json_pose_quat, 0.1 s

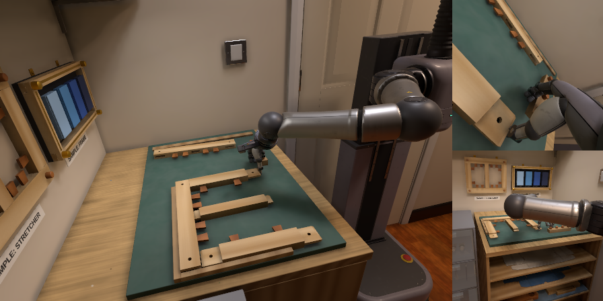R 43 -567 28, -2 1 -100, -100 -3 2, 59, tips 14 3 104, 19 75 105, 6 74 108, -9 34 55. Base. Camera 704 -764 449, -87 14 -46, 19 98 -8
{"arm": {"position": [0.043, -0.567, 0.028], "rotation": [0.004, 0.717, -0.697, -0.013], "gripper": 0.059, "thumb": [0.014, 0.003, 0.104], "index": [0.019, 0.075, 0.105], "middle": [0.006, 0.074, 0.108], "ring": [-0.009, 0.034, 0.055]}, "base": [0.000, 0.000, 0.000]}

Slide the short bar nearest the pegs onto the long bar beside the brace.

{"arm": {"position": [0.046, -0.573, 0.023], "rotation": [-0.003, 0.713, -0.702, -0.002], "gripper": 0.044, "thumb": [0.033, 0.005, 0.103], "index": [0.020, 0.076, 0.105], "middle": [0.006, 0.069, 0.107]}}
